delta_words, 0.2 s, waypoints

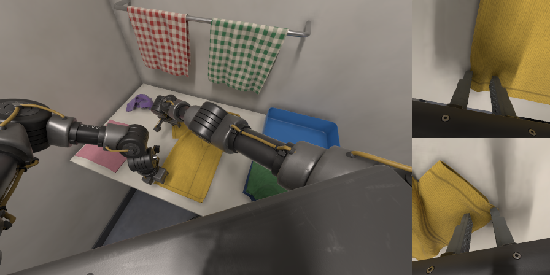R -169 664 537, 11 95 30, -94 0 35, 30. L -211 666 224, 0 100 0, 94 0 -35, 28. Base. Head -15 56. Camera 680, 0 83 56, 100 0 0

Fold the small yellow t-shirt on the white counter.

R right 1 down 5 tipnear 1 close 10 L left 1 down 2 away 1 close 10 B500500500 E500500
